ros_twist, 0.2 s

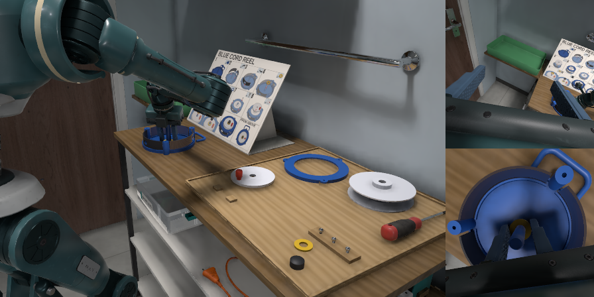R 515 -148 19, 30 7 -95, 16 -99 -2, 35. L 450 265 418, 87 -31 -38, -34 -94 -1, 110. Base. Camera -541 -697 459, 88 30 -38, 32 -95 0

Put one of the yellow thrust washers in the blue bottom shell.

right_twist: {linear: {x: 0.001, y: 0.002, z: -0.001}, angular: {x: -0.02, y: 0.04, z: 0.00}}
right_gripper: {position: 0.049}
left_twist: {linear: {x: 0.000, y: 0.000, z: 0.000}, angular: {x: 0.00, y: 0.00, z: 0.00}}
left_gripper: {position: 0.110}
cmd_vel: {linear: {x: 0.000, y: 0.000}, angular: {z: 0.00}}
